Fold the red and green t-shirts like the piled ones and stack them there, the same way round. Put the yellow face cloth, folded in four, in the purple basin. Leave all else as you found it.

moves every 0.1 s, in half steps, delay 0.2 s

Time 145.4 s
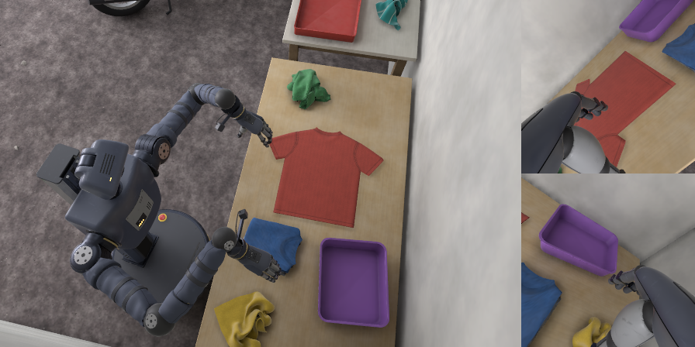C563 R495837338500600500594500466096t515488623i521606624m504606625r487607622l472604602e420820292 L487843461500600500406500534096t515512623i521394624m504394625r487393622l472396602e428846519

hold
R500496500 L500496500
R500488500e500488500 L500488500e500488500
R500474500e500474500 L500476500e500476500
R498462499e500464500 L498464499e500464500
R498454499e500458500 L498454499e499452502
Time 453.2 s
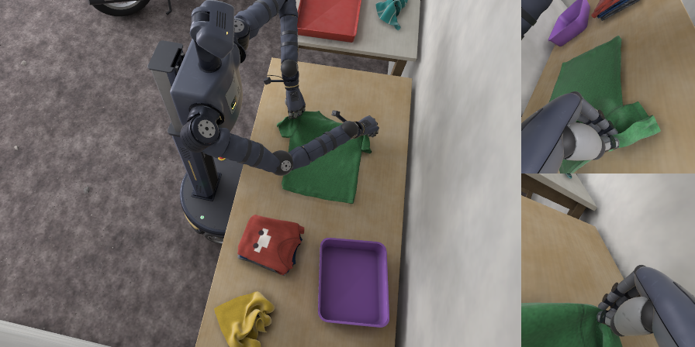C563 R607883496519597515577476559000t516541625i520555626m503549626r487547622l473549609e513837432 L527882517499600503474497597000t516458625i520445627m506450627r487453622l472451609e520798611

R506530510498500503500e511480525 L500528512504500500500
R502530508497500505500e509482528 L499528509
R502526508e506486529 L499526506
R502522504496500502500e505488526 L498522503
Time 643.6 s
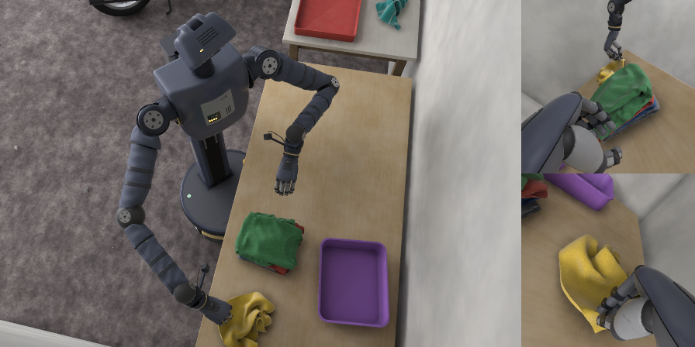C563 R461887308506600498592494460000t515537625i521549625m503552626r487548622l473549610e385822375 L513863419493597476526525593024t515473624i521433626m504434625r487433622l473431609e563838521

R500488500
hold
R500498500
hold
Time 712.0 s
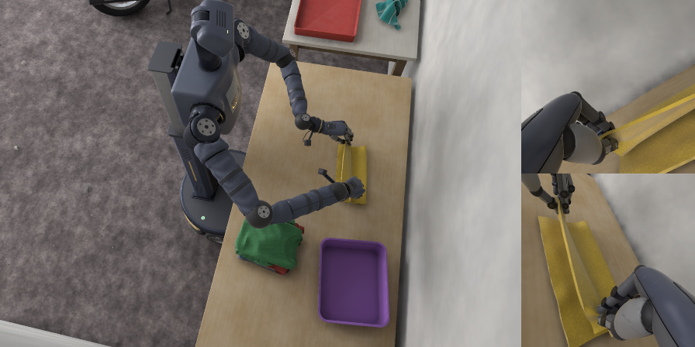C563 R583886425503600507580494559000t514538625i521549625m503552626r487547622l473549610e494819374 L587886483560579485422561510000t514459624i521447627m504450625r487454622l472451610e521850570

hold
R498502499 L501502503501498498500
R495504497 L501504503502498497500
R491506495 L497508501502498497500
R490506497497502501500 L496510500501498494500
R489510496 L495512501502500492500
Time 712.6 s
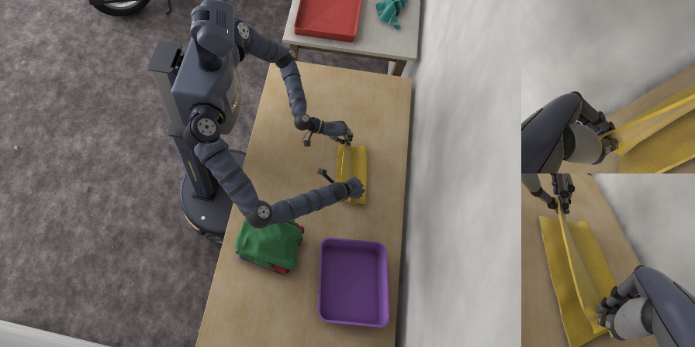C563 R582887425503600507580494559000t514538625i521549625m503552626r487547622l473549610e493819374 L587887483561578485422562509000t514459624i521447627m504450625r487454622l472451610e520850570

R487510495 L495512501502500492500
R486512496499502502500 L495512501501498494500
R487514495 L495514501501498494500
R489514496 L495514501
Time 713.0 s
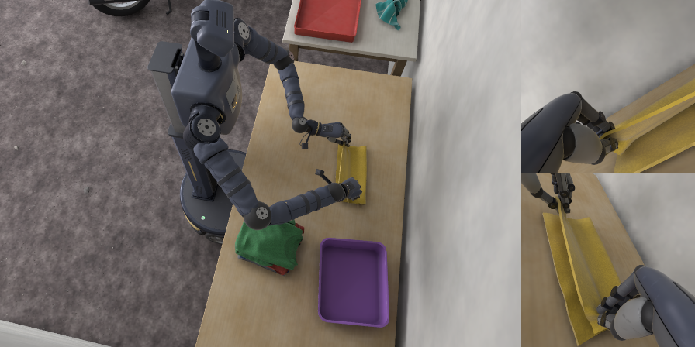C563 R580888424502600506581494559000t514538625i521550625m503552626r487547622l473549610e492819373 L586889483564575486425566510000t514459624i521447627m504450625r487454622l472451610e519852569

R490514497498500499500 L496514502500500496500
R490512497e498496496 L496512502500500496500
R490512497497500501500 L496512502500498496500
R495508497 L499508502
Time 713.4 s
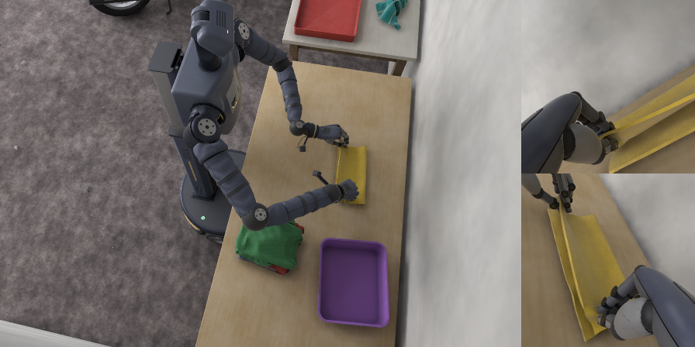C563 R577891424502600506581495558000t514538625i521550625m503552626r487547622l473549610e490820372 L584892482568572486429569509000t514459624i521447627m504450625r487454622l472451610e517854568

R497508498498500499500 L501506503
hold
hold
hold
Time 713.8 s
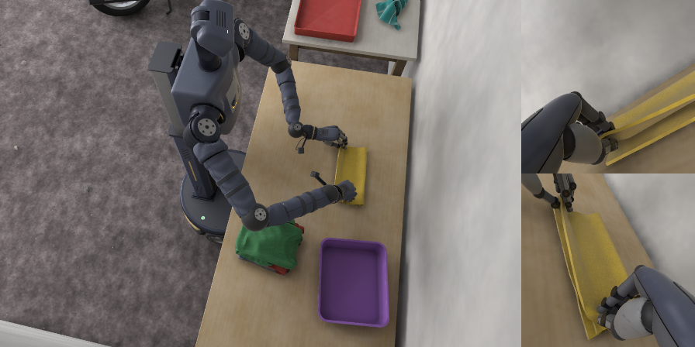C563 R576893424503600505581495558000t514538625i521550625m503552626r487547622l473549610e490820372 L583893482570571486430571509000t514459624i521447627m504450625r487454622l472451610e516855567

Rt505533484i498482491m501490494r500501500l499502500 L503498502t505468484i498521491m501507496r500498500l500499500
Rt503517493i500498499m501499497r500508500l498509501 L506496501t503484493i499508496m500499498r500493500l499494500
Rt502498499i500509500m501509499r500512501l499514500 L508496502t501504499i500494499m500489500r499482502l499488500
R499498497t501491500i500513500m501511500r500515500l500515500 L508496502t501511500i500489500m500488500r500487500l499485500
R499498497t501489500i499513499m501510499l501509499 L508494502t501514501i500487500m501488501l500491500
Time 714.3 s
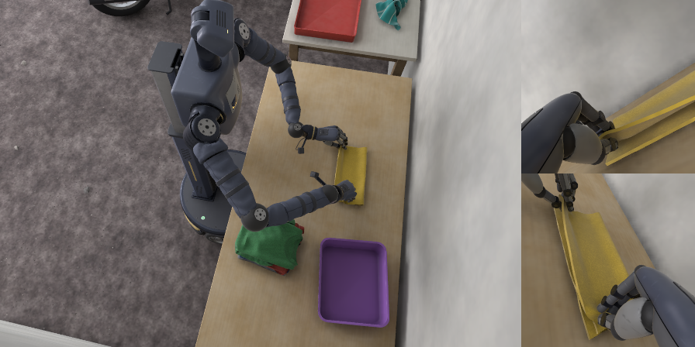C563 R576893424503600505581495558000t514538624i521551626m503553626r487549622l472551610e490820372 L583893482570571486430571509000t514459624i521446627m504449625r487451622l472449609e516855567

Rm500505500r500506499l501505499 L506494501t500511501i500492499m500494501r501496499l501493500
R500498500t500497500i500502500 L505496499t500504500i500499499m500498500
L504496498t499500500
Lt500499500
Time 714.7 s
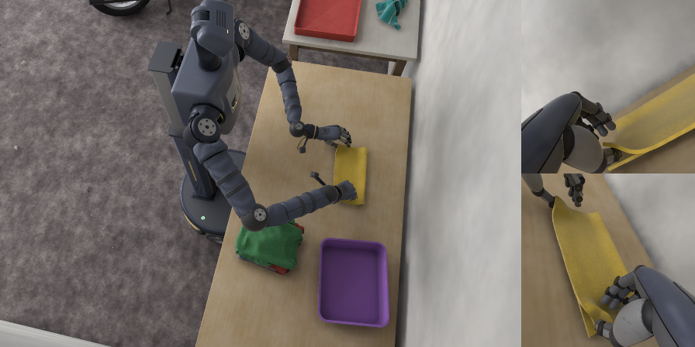C563 R576893424503600504581495558022t515529624i521566625m504565625r487564621l472566609e490820372 L585892482570571487430571509022t515472624i521434626m504435625r487437622l472435610e517854567

R500500500498500499500t500501500 Lt500499500
hold
R500498500500500500500
hold
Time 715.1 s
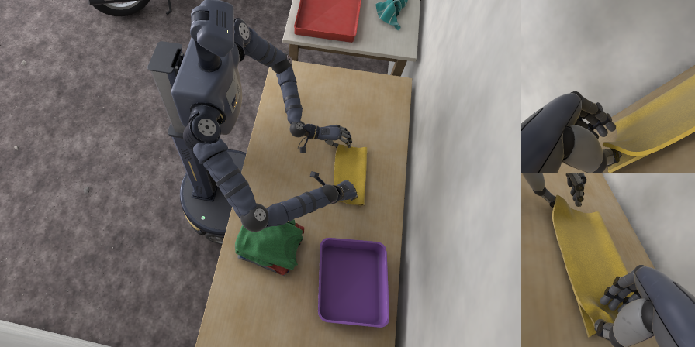C563 R576893424503600504581495558021t515529624i521565626m504565625r487564621l473566609e490819372 L585892482570571487430571509021t515471624i521435625m504435625r488436622l472433610e517854567

R500500500
L497500501
R499496502 L490498501
R499488502 L477496503499502502500
R497480501 L464494502e495498513
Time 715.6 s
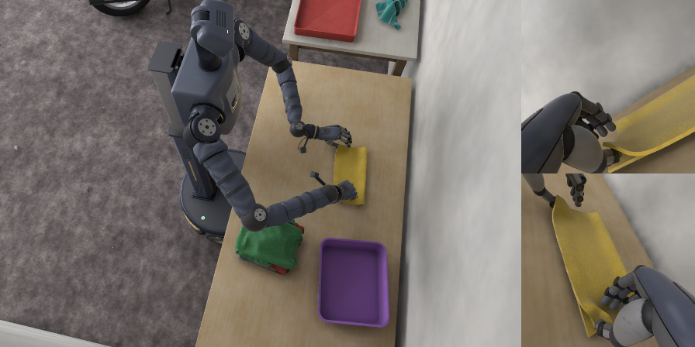C563 R576893424503600504581495558020t515529624i521565626m504565625r487564621l473566609e490819372 L585892482570571487430571509021t515471624i521435625m504435625r488436622l472433610e517854567

R496472500 L457490502500502504500
R494462499501502498500 L459484503500502507500
R488454500504504498500 L461480503501504510500
R480444495506506494500 L467472504502506513500
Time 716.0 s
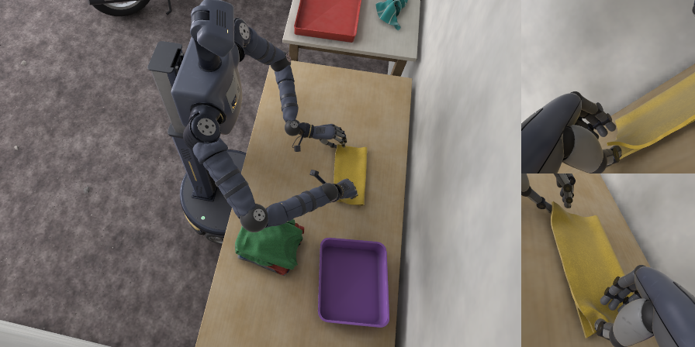C563 R576890424503600504581495558020t515529624i521565626m504565625r487564621l473566609e489818371 L579891482569571486429570509021t515471624i521435625m504435625r488436622l472433610e515854570

R473438491505510491500 L474468505503510515500
R468442488505514491500 L482466503504514516500
R466448487507514492500 L489468503504514516500
R464452486505516491500 L496470502504514514500e523468525
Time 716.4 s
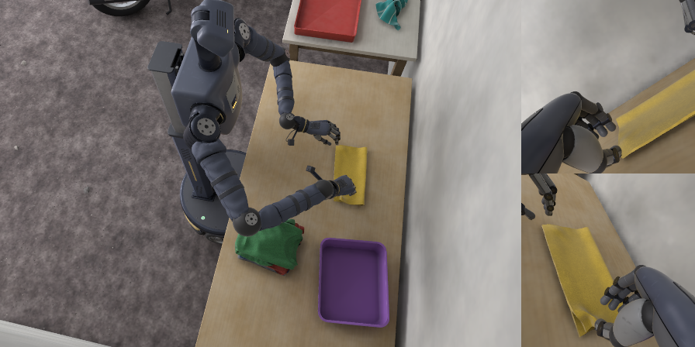C563 R572878423508599506584490554020t515529624i521565626m504565625r487564621l473566609e482813365 L571885483560578484423562514021t515471624i521435625m504435625r488436622l472433610e515852575

R462456485504518493500 L502472501502516513500
R458460485504518493500 L504474500504516514500
R455462483502520492500 L504476500505518512500
R454462480502522492500 L504476500505518512500
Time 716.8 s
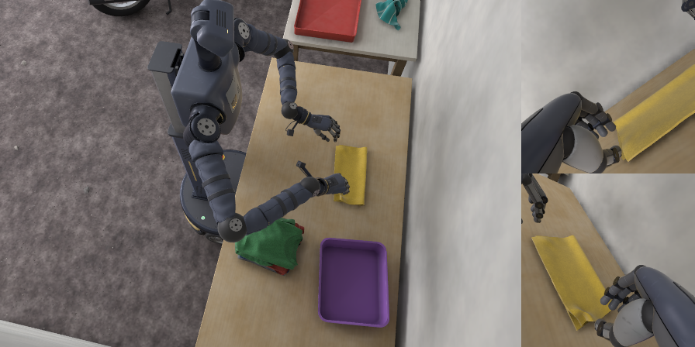C563 R564867420515598509589483543020t515529624i521565626m504565625r487564621l473566609e471809359 L569879484549585480419553524021t515471624i521435625m504435625r488436622l472433610e519846581

R449464480502524492500 L505476503506518513500
R446468477502526492500 L508478502507520511500
R446472477502526492500 L508478502506520510500
R449478477501526494500 L508482502506518510500
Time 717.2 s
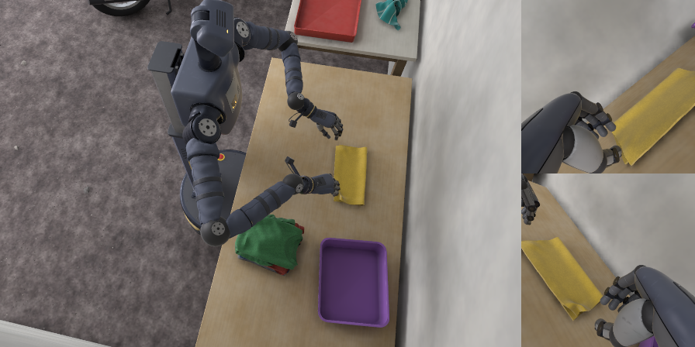C563 R554858416523597507593476527020t515529624i521565626m504565625r487564621l473566609e458806355 L569874484538590478418544537021t515471624i521435625m504435625r488436622l472433610e523838585

R454482480499524495500 L509484501505516508500
R463488483499518495500 L508490502504514505500
R474492489499512497500 L506492501502510504500
R487496495500508500500
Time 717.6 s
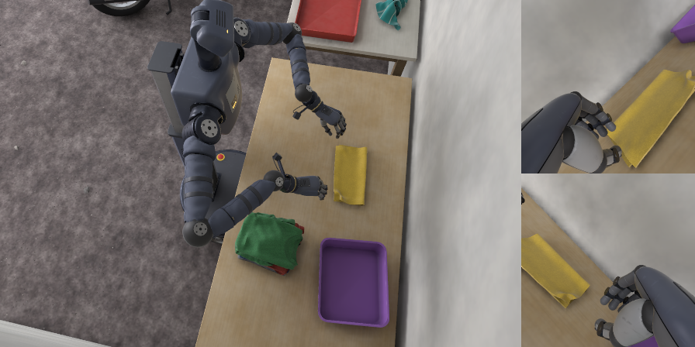C563 R543853411529596503595470509020t515529624i521565626m504565625r487564621l473566609e446801354 L571870484529593477422537550021t515471624i521435625m504435625r488436622l472433610e527830588

hold
hold
hold
hold
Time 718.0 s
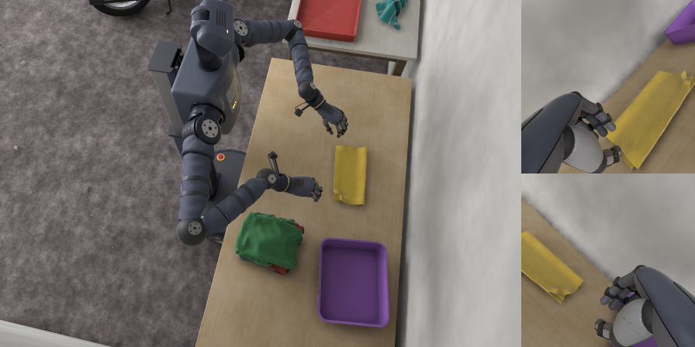C563 R540852409531595501595469503020t515529624i521565626m504565625r487564621l473566609e443799354 L572869484526594477424535554021t515471624i521435625m504435625r488436622l472433610e528828589

B500500493
B500500480
B500500464
R498500496 B500500451
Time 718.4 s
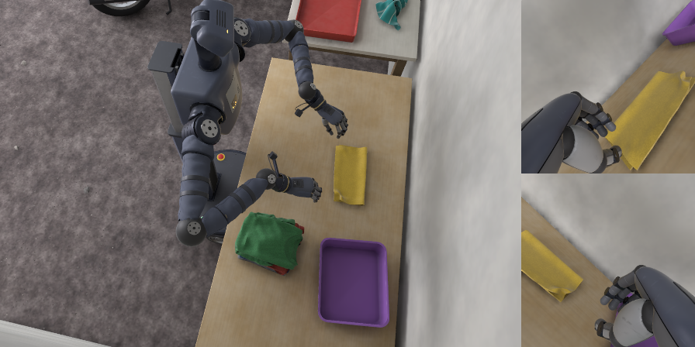C563 R539852408531595500595469501020t515529624i521565626m504565625r487564621l473566609e442799354 L572869483526594477424535555021t515471624i521435625m504435625r488436622l472433610e529828588

L499498495 B500500441
R497500498 L499500497502502501500 B500500434
L500500500 B500500429
L500500500500500500500 B500500427
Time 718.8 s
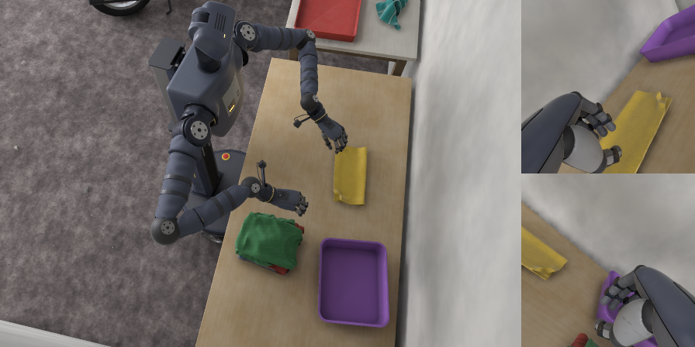C563 R524852393530595495594469487020t515529624i521565626m504565625r487564621l473566609e423799355 L568869462522594473434535566021t515471624i521435625m504435625r488436622l472433610e541828575

B500500428
B500500433
B500500440
B500500450
